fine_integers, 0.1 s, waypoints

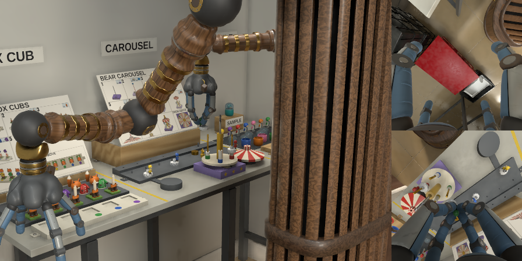R 624 -185 1004, 1 1 -100, 98 18 1, 11, tips 0 -16 179, 13 0 179, 1 15 179, -14 0 178. L 249 653 901, 0 0 -100, 0 -100 0, 195, tips 0 110 179, 110 0 179, 0 -110 179, -110 0 179. Base. Camera -886 1140 1487, 73 -63 -25, -65 -76 0
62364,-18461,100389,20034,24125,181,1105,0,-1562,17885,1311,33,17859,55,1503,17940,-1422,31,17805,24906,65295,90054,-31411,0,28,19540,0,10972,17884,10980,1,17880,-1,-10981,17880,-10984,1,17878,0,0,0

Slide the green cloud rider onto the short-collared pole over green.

61852,-20124,100924,21431,23016,32,0,0,-487,17281,-90,-51,17058,46,-190,16985,-128,36,17023,24927,65348,89992,-31405,-1,19,19540,0,10972,17884,10980,1,17880,-1,-10981,17880,-10984,1,17878,-1,31,0
